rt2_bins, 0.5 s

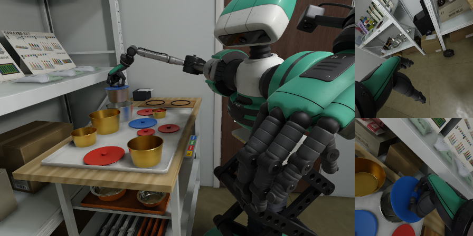R 510 -633 191, 0 -1 -100, 92 -39 0, 6, tips 18 31 107, 18 61 108, 7 45 63, -11 43 56, -22 42 51. L 350 459 269, 0 0 -100, -100 0 0, 96, tips 15 12 123, 21 -106 124, 4 -106 125, -13 -107 122, -28 -104 102. Base. Camera 528 629 414, -26 -91 -32, -96 29 -4

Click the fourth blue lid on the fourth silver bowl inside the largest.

0 128 127 87 128 128 128 255 128 128 128 128 128 128 128 128 128 128 128 128 128 128 128 128 128 128 128 128 128 0 128 128 128 128 128 128 128 128 128 128 128 128 128 128 128 128 128 128
